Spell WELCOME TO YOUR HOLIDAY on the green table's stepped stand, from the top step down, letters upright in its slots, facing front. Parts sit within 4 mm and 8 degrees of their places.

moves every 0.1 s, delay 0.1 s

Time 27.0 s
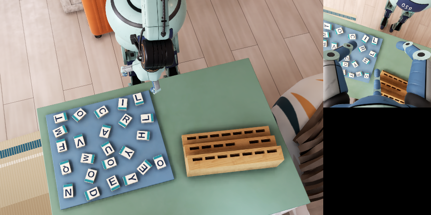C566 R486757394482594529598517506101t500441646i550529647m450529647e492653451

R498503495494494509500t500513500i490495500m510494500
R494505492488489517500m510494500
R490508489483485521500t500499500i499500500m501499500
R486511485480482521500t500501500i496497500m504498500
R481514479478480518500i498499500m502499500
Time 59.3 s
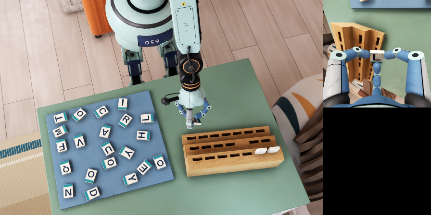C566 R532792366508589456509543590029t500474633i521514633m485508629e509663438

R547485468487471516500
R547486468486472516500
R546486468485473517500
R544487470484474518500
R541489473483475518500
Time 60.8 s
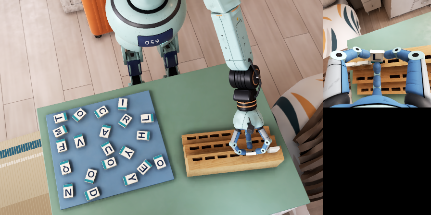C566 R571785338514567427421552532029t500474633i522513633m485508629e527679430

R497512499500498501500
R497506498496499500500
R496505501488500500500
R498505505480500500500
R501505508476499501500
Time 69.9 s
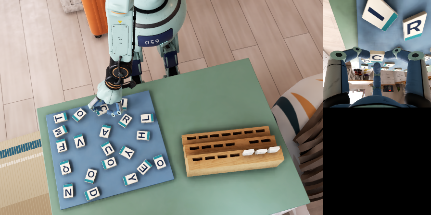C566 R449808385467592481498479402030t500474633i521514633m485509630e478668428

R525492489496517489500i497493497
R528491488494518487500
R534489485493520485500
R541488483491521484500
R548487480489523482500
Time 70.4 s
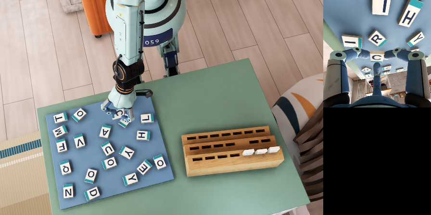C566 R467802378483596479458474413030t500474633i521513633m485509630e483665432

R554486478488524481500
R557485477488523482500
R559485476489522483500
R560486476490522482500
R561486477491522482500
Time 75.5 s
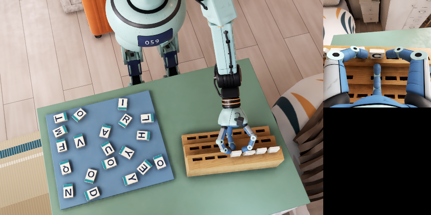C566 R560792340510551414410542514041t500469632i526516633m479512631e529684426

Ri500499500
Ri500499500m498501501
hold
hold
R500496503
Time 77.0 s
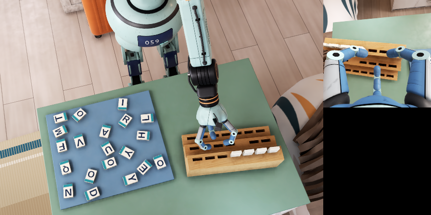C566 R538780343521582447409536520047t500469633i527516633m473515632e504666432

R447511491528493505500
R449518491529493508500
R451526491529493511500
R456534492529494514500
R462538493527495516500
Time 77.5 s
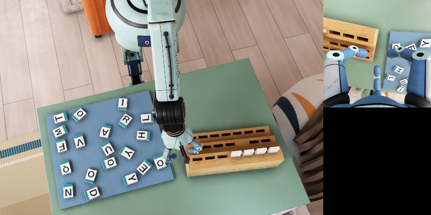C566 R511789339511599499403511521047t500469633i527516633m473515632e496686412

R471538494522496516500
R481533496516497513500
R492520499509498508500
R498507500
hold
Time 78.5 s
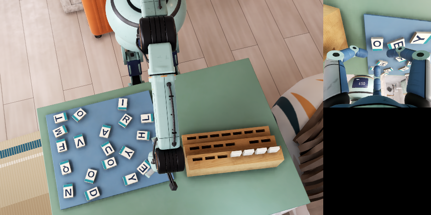C566 R499804338489595529402484514047t500469633i527516633m473515632e497713400

hold
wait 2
R500510500
R500520499500498500500
R500523498
R500520499
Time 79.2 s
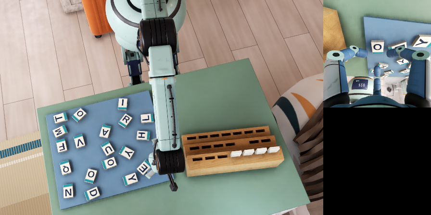C566 R499810338488595529402484512047t500469633i527516633m473515632e497718399

R500514500
R500509500
hold
hold
R500500500t500505500i495497500m505497500
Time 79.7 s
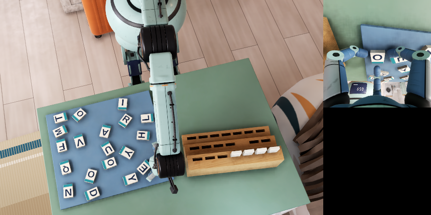C566 R499816338488595529402484512047t500469633i527516633m473515632e497720398

Rt500511500i490494500m509495500
hold
Rt500505500i495497500m504497500
R500501500t500500498i498497498m500500499
Rt500502497i496495496m502499498
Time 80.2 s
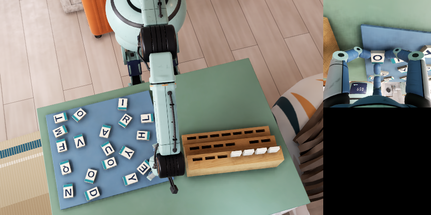C566 R499816338488595529402484512032t500476634i521515634m481511632e497720398

Rt500504497i494494495m504498497
Ri495494496
hold
hold
hold
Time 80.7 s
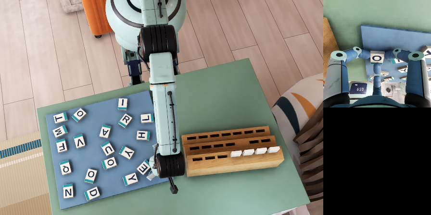C566 R499816338488595529402484512029t500475633i520515633m485509630e497721398

hold
R499500500
R499499500
Ri496492497
hold
R500500500500499500500
hold
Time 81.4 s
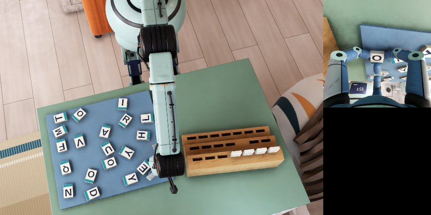C566 R499816338488595529402484512030t500475633i521514633m485509630e497720398

R500497500
R500492500
R500486500
R501479500499501499500
R507468501494503494500
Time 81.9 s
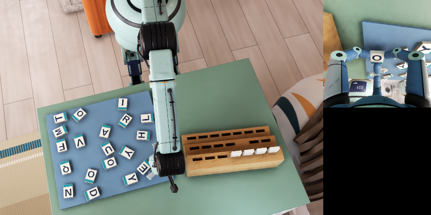C566 R499810338489595528402485512030t500475633i521514633m485509630e497716400

R514456501487504489500
R523449502481506486500
R531448503477508483500
R539453503474510483500
R546460502472512484500
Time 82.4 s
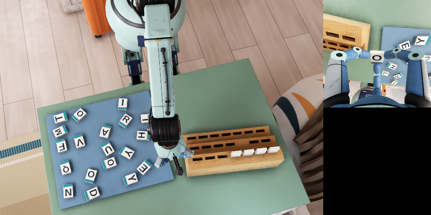C566 R514785338516598491405518524030t500475633i521514633m485509630e496679418

R552472502472513487500
R555484502472515490500
R555497501473516494500
R551506501476515497500
R543512501480513499500
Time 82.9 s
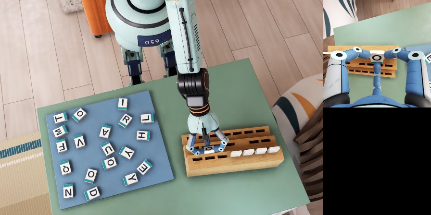C566 R542777338521577440418547532029t500475633i521513633m485509630e507667433

R533515500484511500500
R518518496490506500500
R506519493
R501512495
R500504498500500500500
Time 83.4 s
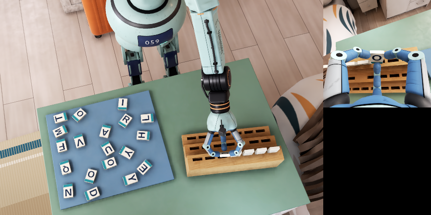C566 R550785336514567427421552532029t500475633i521513633m485509630e517674428

hold
hold
R501507500500498500500
R501513500500497499500
R499512498499498499500
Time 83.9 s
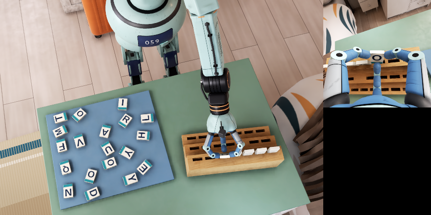C566 R551788336516567428421552531029t500475633i521513633m485509630e517675427

R498506497496499500500
R497504501488500500500
R498504505480500500500t500505497i496492496
R500505508476499501500
R501505508476499503500
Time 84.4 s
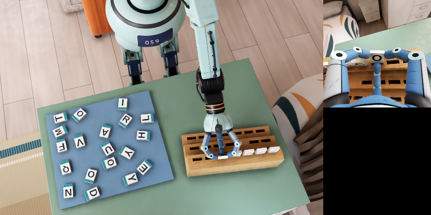C566 R550790336517546413420558515030t500474633i522513633m485509630e521682423

R501503505484499503500
hold
R500500500498500500500
hold
R500501500
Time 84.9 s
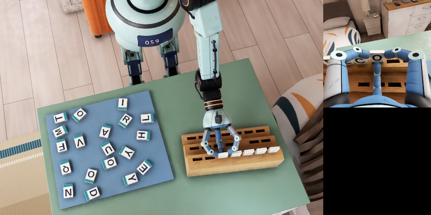C566 R550790338517534407419558506030t500474633i522513633m485508629e524687420

R500500500
R500496500
R500492499502500500500
R500491497510501499500
R500492494519503498500
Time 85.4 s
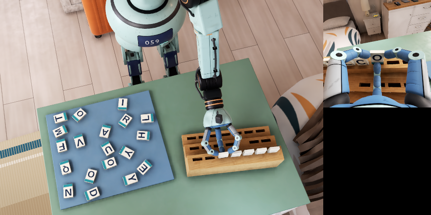C566 R550788337517540410419558511030t500474633i522513633m485509629e522683423

R500492493524503498500
R501492494524502498500
R502494497515501498500
hold
hold
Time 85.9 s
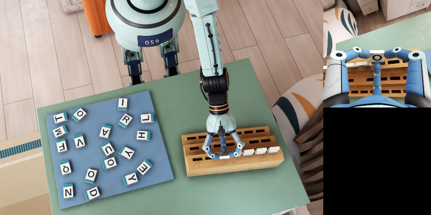C566 R550786335515565425421554531030t500474633i522513633m485509629e517675427

hold
R500506501501500499500
R500511502
R499510500
R498507498496500500500
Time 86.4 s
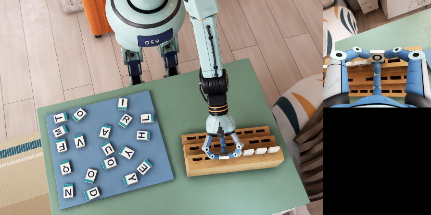C566 R550789335516565426422554531030t500474633i522513633m485509629e517676426

R497505501487499500500
R498504505480499500500
R500504508476499501500
R501505508476499503500
R501504505484499502500
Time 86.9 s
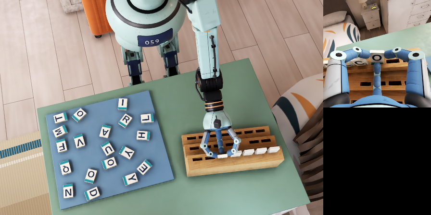C566 R549790337516537408421560510030t500474633i522513633m486508629e523686421

R500501502494500501500
R500500500
hold
hold
hold
R500501503504498504500
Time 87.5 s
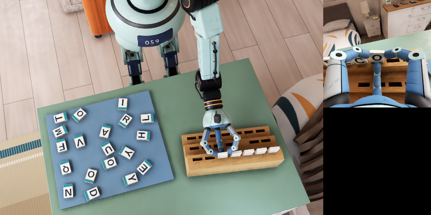C566 R550791338516532407420560507029t500474633i522513633m486508629e524688420

R501502505509497508500
R502502504510498509500
R502502501509500509500t500504498i496495497
R502502500507500507500t500501499i499498499
R502502500505500503500t500499500i501501500m499501500
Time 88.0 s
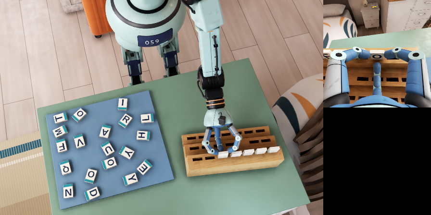C566 R550792339513547413412547512030t500474633i523513633m485509629e523683424

R501501500503500501500t500497500i502502500m497502500
Rt500494500i504503500m495503500
Rt500496500m492505502
Rt500497500i502501499m492504502
Rm494503503
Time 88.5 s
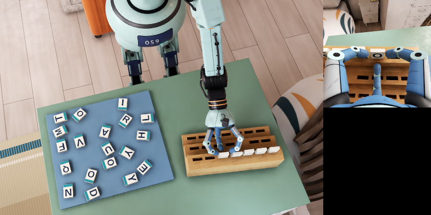C566 R550793340512550414411544513040t500470633i526515633m480512630e523682424

Rm496502502
R500499501
R499496504
R499491507t500501500
R499482510
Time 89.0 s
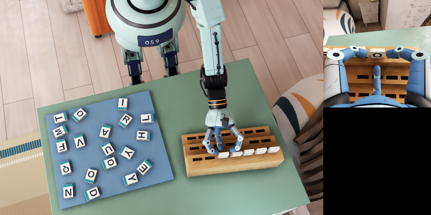C566 R550791341512550414411544513045t500469633i526515632m475515632e523680426

R495477513501501500500t500497502i506504506m493504506
R478484512508504497500t500491510i513508514m486508514
R460496509515506495500t500485513
R447503508517509494500i508505508
R442504509518511494500
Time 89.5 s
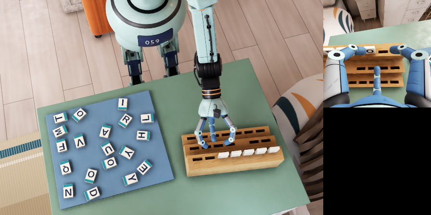C566 R538785346510561422415546526072t500458644i538523645m461522645e512668432

R440504510517512494500t500496502i501500501
R440504510516512494500t500499500
R439506510516513495500
R439506510515514495500
R440507510513514494500
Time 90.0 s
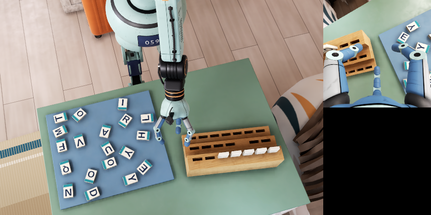C566 R505788352502582443430542558076t500454646i540523647m460523646e495663434

R439507511513515494500
R437509511512515493500
R437510512512515493500
R438509512511515492500
R438509511511515492500
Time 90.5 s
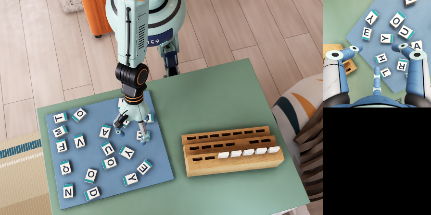C566 R472792358501593463455533583076t500454646i540523647m460523646e479664432

R439509511511515491500
R439509511511515491500
R440508510511514491500
R440509510511514491500
R448509509510512492500
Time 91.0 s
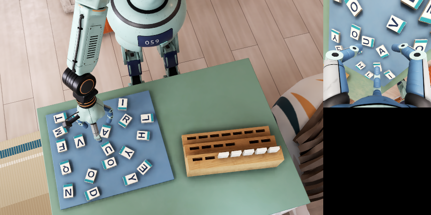C566 R438797364510598482485519597076t500454646i540523647m460523646e459674428

R460507507509509494500
R477504504506505497500
R493501501502501499500
hold
hold
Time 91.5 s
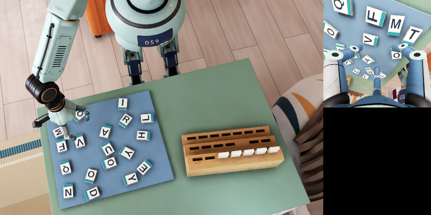C566 R424799367517598492497509600076t500454646i540523647m460523646e451680426

hold
hold
R500511499
R501522499
R501524499
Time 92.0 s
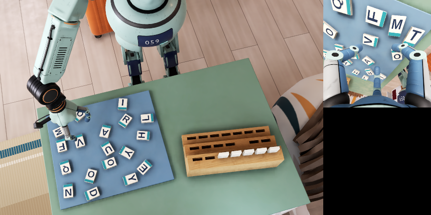C566 R424804366517598492497509600076t500454646i540523647m460523646e450683424

R500520499
R500514500
R500509500
R499505500
R497502499
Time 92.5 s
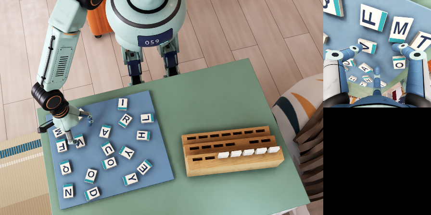C566 R424811366517598491497509600076t500454646i540523647m460523646e448687422

R496500498
R495499497
R493499496
R491500496
R491501496
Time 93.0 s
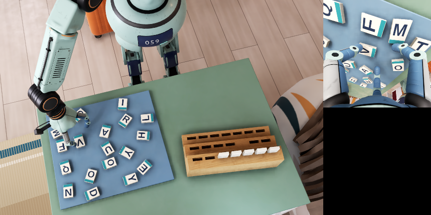C566 R421811364517598491497509600076t500454646i540523647m460523646e447689421

R492500496
R495500497
hold
hold
hold
R501492501
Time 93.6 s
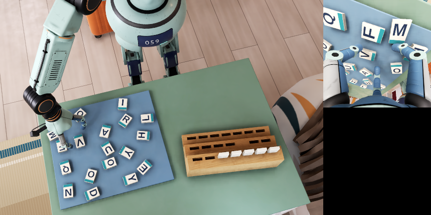C566 R419811363517598491497509600076t500454646i540523647m460523646e446690421

R500485501t500505497i495497496m505497496
R489485501505501498500t500510492i490494488m510494488
R477489501510502495500t500512488i488493487m511493487
R468494500513502494500t500510494i498499500m502499500
R465497500513502495500t500504498i496498500m504498500
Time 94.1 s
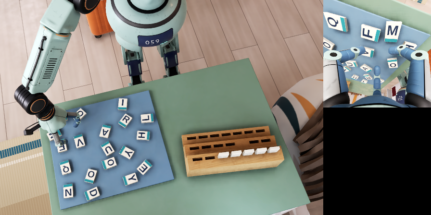C566 R412805364521598500499500600052t500465637i529517635m471516635e441696420

R471499501511502496500t500499500i498499497m502499497
R482501501508501496500t500498498i498499494m502499494
R491502501504501498500t500501495i499500495m501500495
R497502500t500501499i501500500m499500500
Rt500503499i496498499m504498499
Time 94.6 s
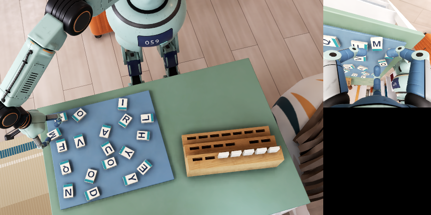C566 R401804364527595514501485599048t500467634i528516633m473516633e434710418

Rt500501500i501500500m501500500
R500502500500499500500t500501500i497499498m503498498
R500510499500497500500t500500499i501500499m499501499
R501519499500496500500t500500499m498501500
R500522499500496500500
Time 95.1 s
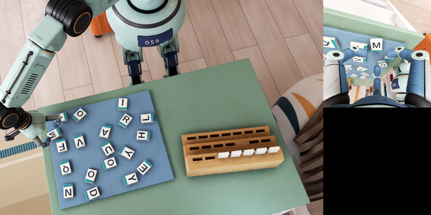C566 R401808364527595515498485599045t500469634i526515632m475515632e434713417

R500520499500497500500i501501500
R500514499
R500509500
R500505500
hold
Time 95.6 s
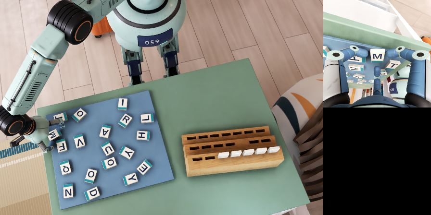C566 R402816364526595516495485599047t500469633i527516632m473516633e433719416

hold
Rt500505500i495497500m505497500
Rt500511500i490494500m510494500
hold
Rt500505500i496498500m504497500
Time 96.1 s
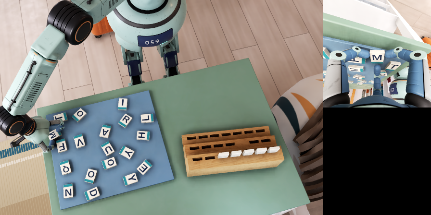C566 R402816364526595516495485599034t500475634i522514634m480512633e433719416

Rt500500498i498497498m500500499
Rt500502497i496495496m502499498
Rt500504497i494494496m504498497
Ri495495497
Ri495494497
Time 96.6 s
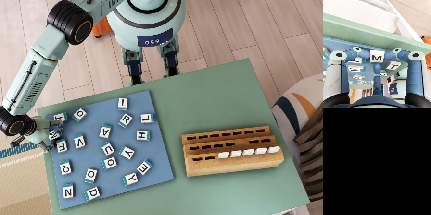C566 R402816364526595516495485599030t500475633i521514633m484509630e433719416

hold
Rt500505497
hold
R500497500
R500493500
R500486500
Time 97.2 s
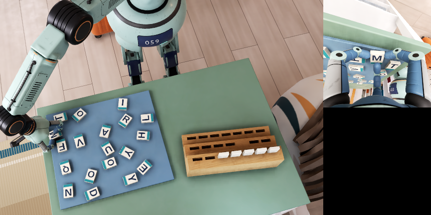C566 R402814364526595516495485599030t500475633i521514633m485509630e434718416

R503481500500499500500
R520482496496497501500
R540486492492494501500t500505498i496492497
R553485489490492502500
R558485489489491503500
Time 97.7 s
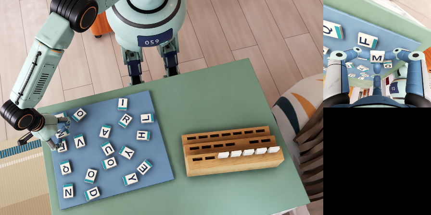C566 R417806361523597508487495599030t500475633i521514633m485509630e443699417

R560486489489491503500
R559486488489491504500
R560486488488490504500
R560486489488489504500
R560487488488489505500
